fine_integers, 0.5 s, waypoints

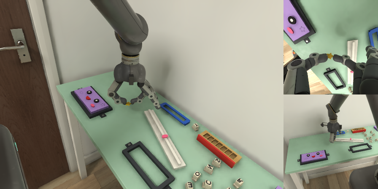R 542 150 83, 0 0 -100, 86 -51 0, 14, tips 0 -21 158, 30 111 167, 0 16 160, -30 111 167. Camera 206 -307 509, 55 62 -56, 78 -62 7
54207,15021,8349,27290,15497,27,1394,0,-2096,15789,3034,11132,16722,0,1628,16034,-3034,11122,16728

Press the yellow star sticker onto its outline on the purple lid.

49341,25770,7727,22866,21495,-21,0,0,-1855,15688,3034,11147,16715,0,1285,15900,-3034,11174,16681
